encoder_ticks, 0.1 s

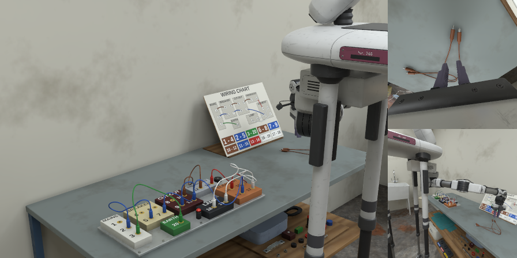R joints 79 93 -101 59 96 -83 -72, 655 -513 91, -3 -3 -100, 78 -62 -1, 20. Torso joints 667. Base. Camera -550 1242 772, 70 -64 -30, -68 -73 -2
2950,3106,899,2722,3142,1099,1226,20,667,0,0,2048

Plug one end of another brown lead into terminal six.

2919,3094,876,2647,3127,1109,1220,20,667,0,0,2048
